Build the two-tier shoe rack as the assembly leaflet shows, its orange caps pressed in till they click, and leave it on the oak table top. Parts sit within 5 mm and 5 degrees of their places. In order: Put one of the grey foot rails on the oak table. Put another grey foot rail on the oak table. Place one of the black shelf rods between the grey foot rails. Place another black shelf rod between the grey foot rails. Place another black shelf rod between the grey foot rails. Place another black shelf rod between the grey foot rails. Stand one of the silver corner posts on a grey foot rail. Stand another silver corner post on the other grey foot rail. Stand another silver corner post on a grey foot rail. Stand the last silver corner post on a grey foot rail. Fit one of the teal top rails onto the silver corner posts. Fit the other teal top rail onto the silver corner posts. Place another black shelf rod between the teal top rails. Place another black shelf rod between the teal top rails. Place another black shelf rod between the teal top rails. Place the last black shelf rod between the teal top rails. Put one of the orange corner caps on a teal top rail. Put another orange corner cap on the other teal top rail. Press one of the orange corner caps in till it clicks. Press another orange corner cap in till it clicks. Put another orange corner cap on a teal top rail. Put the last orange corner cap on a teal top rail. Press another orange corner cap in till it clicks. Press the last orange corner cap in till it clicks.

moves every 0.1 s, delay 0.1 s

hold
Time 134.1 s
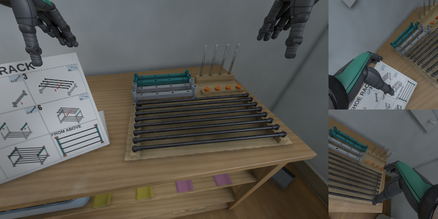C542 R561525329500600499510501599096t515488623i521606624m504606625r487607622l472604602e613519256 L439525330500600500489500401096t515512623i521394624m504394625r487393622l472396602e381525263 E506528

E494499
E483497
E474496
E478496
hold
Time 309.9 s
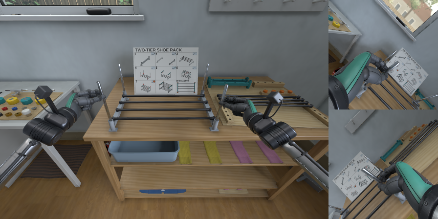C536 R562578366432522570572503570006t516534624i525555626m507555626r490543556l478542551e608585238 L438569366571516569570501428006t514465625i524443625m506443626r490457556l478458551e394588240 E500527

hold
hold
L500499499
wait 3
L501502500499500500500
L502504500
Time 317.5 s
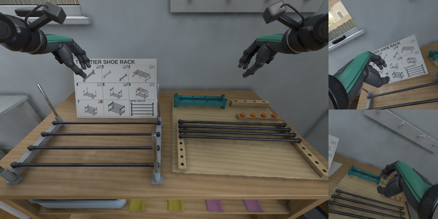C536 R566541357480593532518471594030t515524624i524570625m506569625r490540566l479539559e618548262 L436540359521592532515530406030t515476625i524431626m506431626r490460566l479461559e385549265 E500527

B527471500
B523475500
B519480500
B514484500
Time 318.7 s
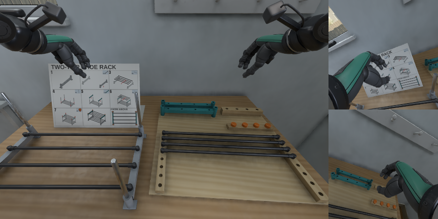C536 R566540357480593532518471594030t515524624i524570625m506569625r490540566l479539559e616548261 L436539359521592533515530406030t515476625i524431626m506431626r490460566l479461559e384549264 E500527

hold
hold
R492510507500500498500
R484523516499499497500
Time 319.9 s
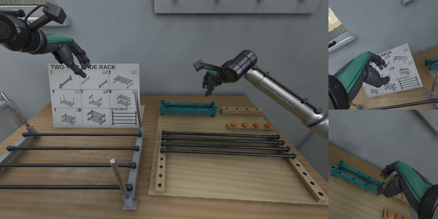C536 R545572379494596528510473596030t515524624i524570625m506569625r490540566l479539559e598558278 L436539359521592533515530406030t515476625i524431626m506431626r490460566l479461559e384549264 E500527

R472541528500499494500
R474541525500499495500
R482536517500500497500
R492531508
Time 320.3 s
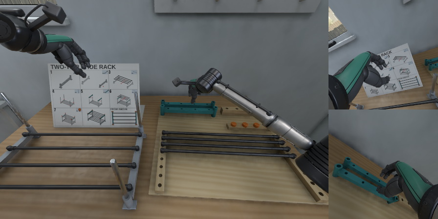C536 R534590390501596527506473596030t515524624i524570625m506569625r490540566l479539559e584561285 L436539359521592533515530406030t515476625i524431626m506431626r490460566l479461559e384549264 E500527

R499518502501500500500
hold
hold
hold
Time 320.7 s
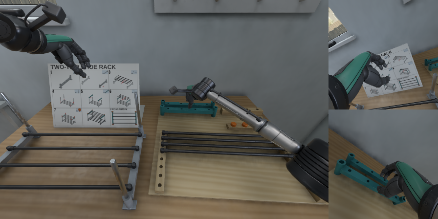C536 R533596391502596527506473596030t515524624i524570625m506569625r490540566l479539559e580564285 L436539359521592533515530406030t515476625i524431626m506431626r490460566l479461559e384549264 E500527

R500500500
hold
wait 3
R500508500
R500517500500500499500
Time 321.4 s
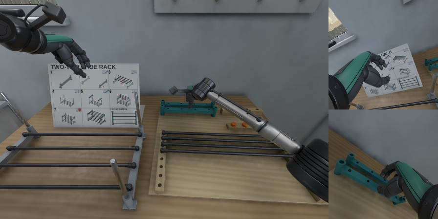C536 R533596391502596527506473596030t515524624i524570625m506569625r490540566l479539559e580564285 L436539359521592533515530406030t515476625i524431626m506431626r490460566l479461559e384549264 E500527

R500520499
R501517499t500502500i500497500m500498500
R501516500t500505500i500495500m500496500
R500514500i500495500
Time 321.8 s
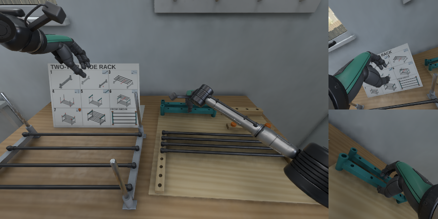C536 R533603391502596527505473596030t515524624i524569625m506569625r490540566l479539559e580567284 L436539359521592532515530406030t515476625i524431626m506431626r490460566l479461559e384549264 E500527

R500508500t500504500i500495500m500496500
Rt500504500i500495500m500496500
Rt500499500i500500499m500496500
R500500499t500504499i500497499m500499499
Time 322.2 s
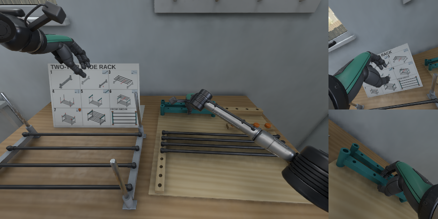C536 R533607392502596527505473596021t515529624i524564626m506564625r490540566l479539559e579568284 L436539359521592533515530406030t515476625i524431626m506431626r490460566l479461559e384549264 E500527

Rt501512496i499494498m500497498r500500498l500500498
Rt502520494i499491498m500494497r500500497
Rt502519494i498490497m500492497l501500497
Rr500500497
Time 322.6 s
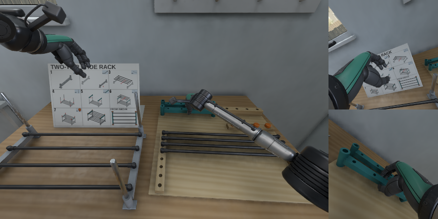C536 R533607391502596527505473596018t515530624i524563625m506564625r490540564l479539558e579568284 L436539359521592533515530406030t515476625i524431626m506431626r490460566l479461559e384549264 E500527

R500498500i498489497m500491497r500500497l501501498
R500490500r500500497l500500498e503493502
R500480500r500500497l500500498
R500468500
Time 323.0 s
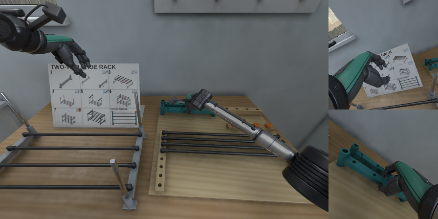C536 R533605391502596527505473596018t515530624i523563625m507563625r491540560l479539555e580566285 L436539359521592532515530406030t515476625i524431626m506431626r490460566l479461559e384549264 E500527

R501461498500499500500t502519494i499490497r500501497l500501498
R505459493500493500500
R509463488500486500500
R513471484500482500500r499501499l500501499
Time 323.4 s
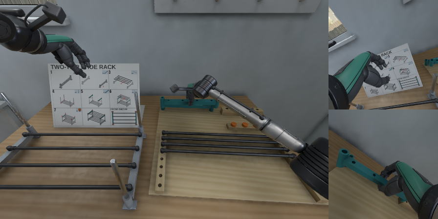C536 R534590390501596527499473596018t515530624i524562625m507563625r491541557l479540552e586562284 L436540359521592532515530406030t515476625i524431626m506431626r490460566l479461559e384549264 E500527

R514477483500481500500
R513480483500480501500
R513481483500480501500r500501499l500501499e526489486
R513481483500480500500
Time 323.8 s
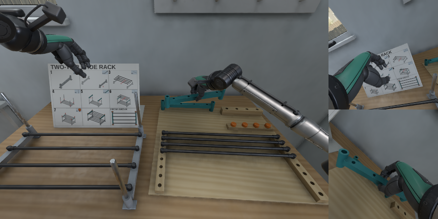C536 R538581384494596527476472593018t515530624i524562625m507563625r490542557l478541552e594559280 L436539359521592533515530406030t515476625i524431626m506431626r490460566l479461559e384549264 E500527

R513481483500480500500
R513481483499480500500
R513481483499481500500
R513481483500481500500
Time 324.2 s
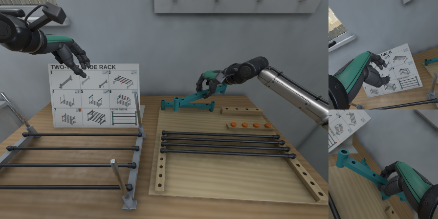C536 R543573376487596524451472583018t515530624i524562625m507563625r490542556l478542551e603555275 L436540359521592533515530406030t515476625i524431626m506431626r490460566l479461559e384549264 E500527

R513482483500480501500
R513481483499480501500
R514481483499480500500
R514481484500480500500
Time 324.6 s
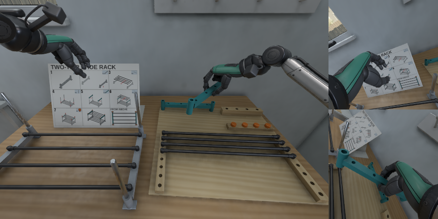C536 R548566369480596520430472566018t515530624i524562625m507563625r490542556l478542551e606554272 L436540359521592533515530406030t515476625i524431626m506431626r490460566l479461559e384549264 E500527

R513482484500480500500
R512482483499481500500
R512481483499481500500
R512481484499480500500
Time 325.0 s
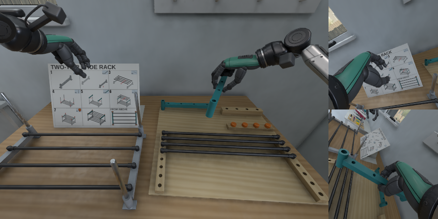C536 R553558362476596514414472544018t515530624i524562625m507563625r490542556l478542551e605551273 L436540359521592533515530406030t515476625i524431626m506431626r490460566l479461559e384549264 E500527

R512481484500480500500
R512482483500481500500
R512482484499482500500
R510485487499484499500
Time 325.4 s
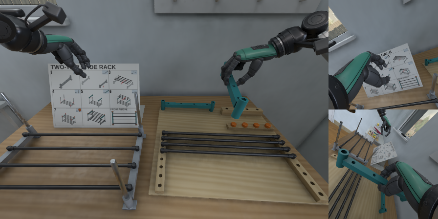C536 R558550355472596507406472518018t515530624i524562625m507563625r490542556l478542551e603547277 L436540359521592533515530406030t515476625i524431626m506431626r490460566l479461559e384549264 E500527

R507488490499488499500
R503494494500493500500
R501498498500498500500
R500500500
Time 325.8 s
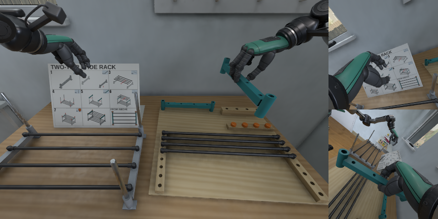C536 R561545350472596502404472501018t515530624i524562625m507563625r490542556l478542551e600543280 L436540359521592533515530406030t515476625i524431626m506431626r490460566l479461559e384549264 E500527

hold
hold
Rt503519494m499492497r500501500
hold
hold
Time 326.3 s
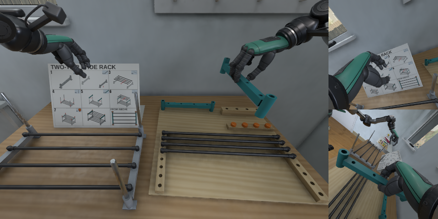C536 R561545350472596501404472501018t515530624i524562625m507563625r490543556l478542551e600543280 L436540359521592533515530406030t515476625i524431626m506431626r490460566l479461559e384549264 E500527

B499502500
B498506500
B496513500
B493521500
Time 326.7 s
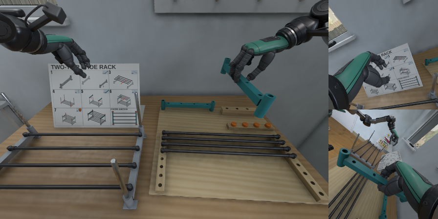C536 R561546350472596501404472501018t516530624i524562625m506563625r490543556l478542551e599543279 L436539359521592532515530406030t515476625i524431626m506431626r490460566l479461559e383549264 E500527

B490528499
B488535499
B487540499
R499499499 B486545500
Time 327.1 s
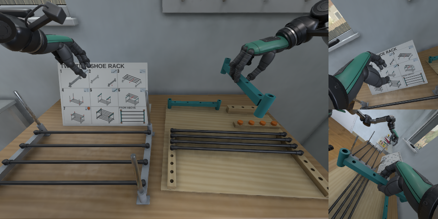C536 R561546350472596501404472501018t516530624i524562625m506563625r490543556l478542551e600543280 L436539359521592532515530406030t515476625i524431626m506431626r490460566l479461559e384549264 E500527

B484548500
B483551499
B482553499
B482555499
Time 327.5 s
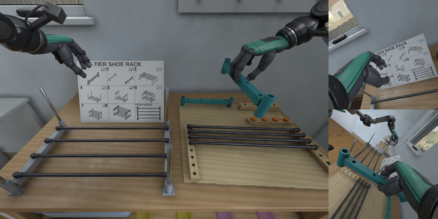C536 R561546350472596501404472501018t516530624i524562625m506563625r490543556l478542551e600543279 L436540359521592532515530406030t515476625i524431626m506431626r490460566l479461559e384549263 E500527

B481555500
B482554499
B483552499
B484549499
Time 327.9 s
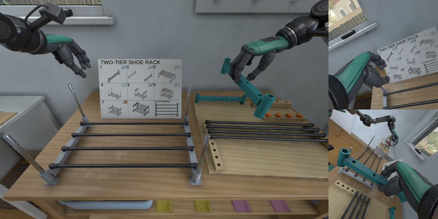C536 R562545350472596501404472501018t516530624i524562625m506563625r490543556l478542551e600543280 L436540359521592533515530406030t515476625i524431626m506431626r490460566l479461559e384549264 E500527

B485544500
B487540500
B489535500
B490528499
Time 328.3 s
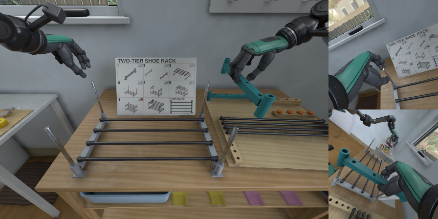C536 R562545350472596501404472501018t516530624i524562625m506563625r490543556l478542551e600543280 L436540359522592533515530406030t515476625i524431626m506431626r490460566l479461559e384549264 E500527

B492521500
B495514500
B498508500
hold
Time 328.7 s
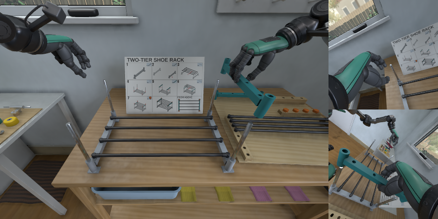C536 R562545350472596501404472501018t516530624i524562625m506563625r490543556l478542551e600543280 L436539359522592533515530406030t515476625i524431626m506431626r490460566l479461559e384549264 E500527

hold
hold
hold
hold
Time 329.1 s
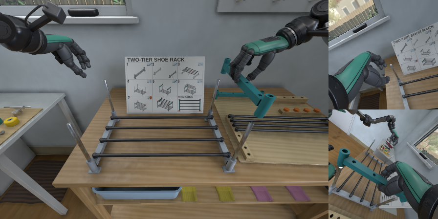C536 R561546350472596501404472501018t516530624i524562625m506563625r490543556l478542551e600543279 L436540359521592532515530406030t515476625i524431626m506431626r490460566l479461559e384549263 E500527

hold
hold
hold
R495505500499499497500
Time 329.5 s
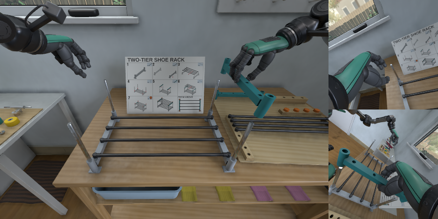C536 R561546350472596501404472501018t516530624i524562625m506563625r490543556l478542551e600543280 L436540359521592533515530406030t515476625i524431626m506431626r490460566l479461559e384549264 E500527

R491510500499498495500
R491512501499498495500
R495511500
R498507500
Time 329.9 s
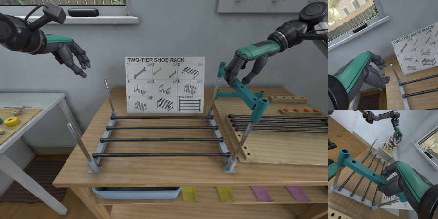C536 R559550350478597499403478499018t516530624i524562625m506563625r490543556l478542551e599544281 L436540359521592532515530406030t515476625i524431626m506431626r490460566l479461559e384549264 E500527

R500502499500500499500
hold
R500499500500500500500
R500499500
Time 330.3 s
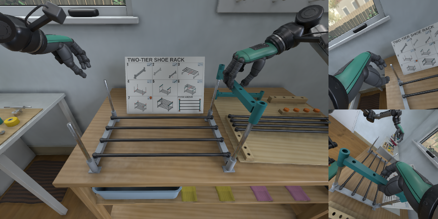C536 R559551350479598499402479499018t516530624i524562625m506563625r490543556l478542551e599544281 L436539359521592533515530406030t515476625i524431626m506431626r490460566l479461559e384549264 E500527

hold
hold
R500502500
R500504500
R500505500
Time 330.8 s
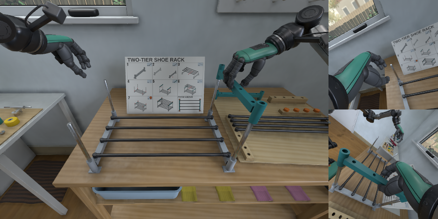C536 R559551351478598499402478499018t516530624i524562625m506563625r490543556l478542551e599544281 L436540359521592533515530406030t515476625i524431626m506431626r490460566l479461559e384549264 E500527

R500504500
hold
hold
hold
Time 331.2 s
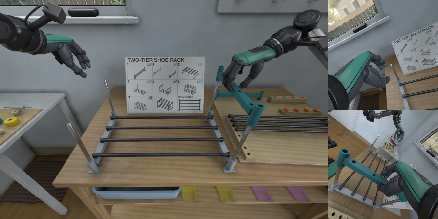C536 R559553351478598499402478499018t516530624i524562625m506563625r490543556l478542551e599545280 L436540359521592533515530406030t515476625i524431626m506431626r490460566l479461559e384549264 E500527

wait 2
R501505500t501510498i499495499m500497499
R501510500t499500500i500499500m500499500
R500512499t500499500i500501500m500501500
R500510499t500499500i500502500m500502500
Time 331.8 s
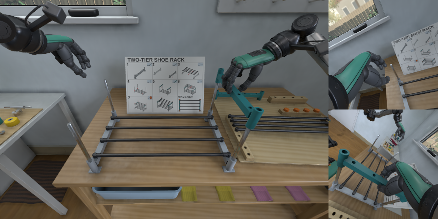C536 R559556351478598499402478499020t515528625i524563626m506563625r490543556l478542551e599546280 L436540359521592533515530406030t515476625i524431626m506431626r490460566l479461559e384549264 E500527

Rt500499500i500503500m500503500
R500502500t500498500i500503500m500503500
Rt500495500i500505500m500505500r500498503l500499503
Rt500496500r500499503
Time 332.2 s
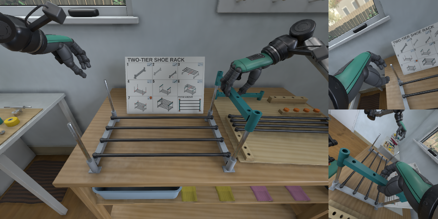C536 R559558351478598499402478499025t515526625i524567626m506567625r490543556l478542551e600548279 L436539359521592533515530406030t515476625i524431626m506431626r490460566l479461559e384549264 E500527

Rr500498506l501498506
R500499500r500499504l500499503
R500490500l500500503 L500499500500503501500
R500478500501501500500r500500502l500500502 L500499500500507503500
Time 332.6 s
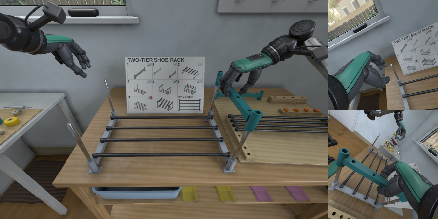C536 R559558351478598499402478499032t515523625i524570626m506570625r490541562l478540556e599548279 L436540359521592532515530406030t515476625i524431626m506431626r490460566l479461559e384549264 E500527

R501475500501506500500 L500499500500512505500
R503482501500512500500t500501500i500499500m500499501r500500502 L500499500501515506500
R505489503500517501500r500500502l501500501 L500499500501516507500
R505492503501519501500m500499500e518501485 L501499500501517507500
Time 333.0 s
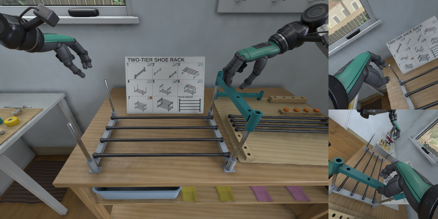C536 R560550351478598502403478510031t515524625i524569626m506570626r490541564l478540558e601545279 L436539359520593529495531405030t515476625i524431626m506431626r490460566l479461559e384549263 E500527

R505493503501520501500l500499501 L501499500500517507500
R505493503501520501500l500499501 L501499500500517507500
R504493503501519501500 L501499500500516507500
R504492503501519501500 L500500500501516506500
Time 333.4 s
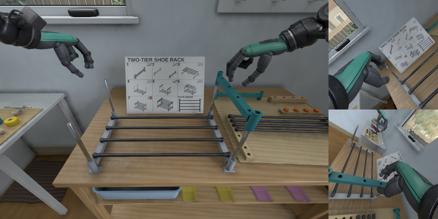C536 R562547353479597510410477537030t515524625i524569626m506569625r490541565l479539560e607546273 L436539359517595525469529410030t515476625i524431626m506431626r490460566l479461559e384548265 E500527

R504493503500520501500 L500500500501514505500
R505493504500520501500 L500499499500511504500
R505493504501519501500 L501499499500507503500
R504493503501519500500
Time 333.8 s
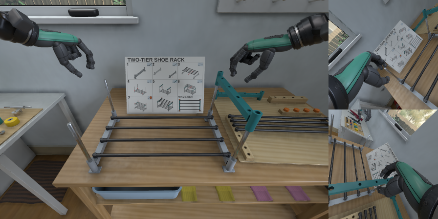C536 R564544355481597515425476561030t515524625i524569626m506569625r490541565l479539560e612546267 L436539359514596523451527417030t515476625i524431626m506431626r490460566l479461559e386548267 E500527

R504493503501519500500
R504493503501519501500
R503494503501517501500
R503495502500513500500
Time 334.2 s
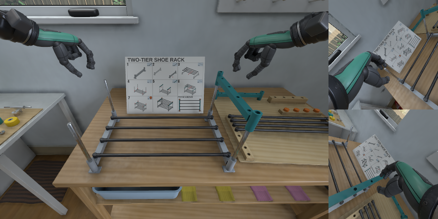C536 R565541357486597521444474579030t515524625i524569626m506569625r490541565l479539560e615545263 L436539359514596523450527418030t515476625i524431626m506431626r490460566l479461559e386548267 E500527

R502497501500508500500
hold
R500500500
hold
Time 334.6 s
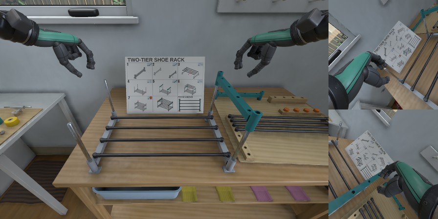C536 R566540357488597523452474584030t515524625i524569626m506569625r490541565l479539560e616544262 L436539359514596523450527418030t515476625i524431626m506431626r490460566l479461559e386548267 E500527

hold
B500499500
B502493500
B506484500
B510473500
B513463500
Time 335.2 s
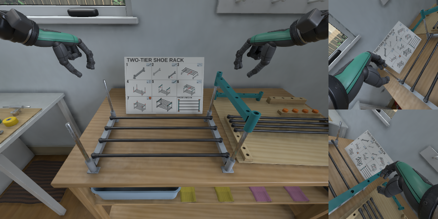C536 R566540357488597523452474584030t515524625i524569626m506569625r490541565l479539560e619544264 L436539359514596524450528418030t515476625i524431626m506431626r490460566l479461559e389548268 E500527

B516454500
B518447500
B520442500
B522438500
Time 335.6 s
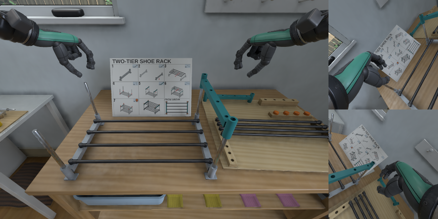C536 R566540357488597523452474584030t515524625i524569626m506569625r490541565l479539560e616544263 L436539359514596523450527418030t515476625i524431626m506431626r490460566l479461559e386548267 E500527

B523435500
B523434500
B522435501
B522438500
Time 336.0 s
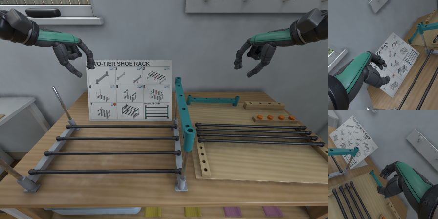C536 R566540357488597523452474584030t515524625i524569626m506569625r490541565l479539560e616544262 L436539359514596523450527418030t515476625i524431626m506431626r490460566l479461559e386548267 E500527

B520443500
B518449500
B515457500
B512465500
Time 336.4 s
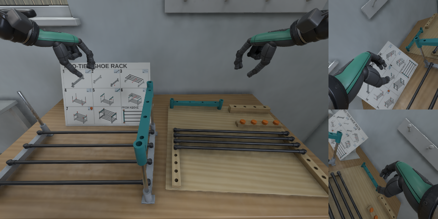C536 R566541357487597523452474584030t515524625i524569626m506569625r490541565l479539560e615544262 L436539359514596523450527418030t515476625i524431626m506431626r490460566l479461559e385548267 E500527

B508475500
B505485500
hold
R496498499 L496500499
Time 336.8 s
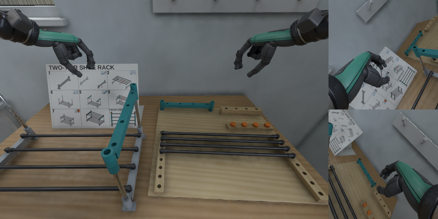C536 R566541357487597523452474584030t515524625i524569626m506569625r490541565l479539560e615544262 L436539359513596523450527418030t515476625i524431626m506431626r490460566l479461559e385548267 E500527

hold
hold
hold
R495510509500503500500
